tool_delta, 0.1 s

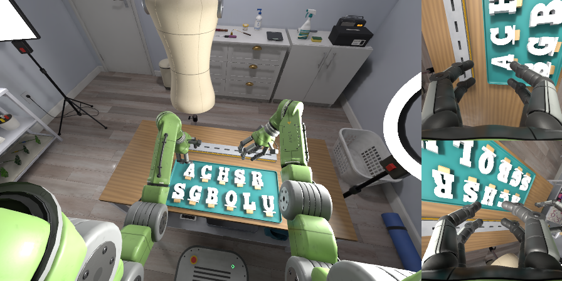R 161 627 404, -46 88 -14, -86 -48 -17, 35, tips 18 -25 147, 18 25 147, -18 25 147, -18 -25 147. L -101 674 440, 18 97 14, -21 18 -96, 63, tips 18 39 147, 18 -40 147, -18 -40 147, -18 40 147. Base. Camera 833, 0 79 61, 100 0 0

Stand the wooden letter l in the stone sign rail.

R484499493500505467501t500500500i500500500m500500500r500500500 L561504527498493528501i500500500m500500500r500500500 B500500500
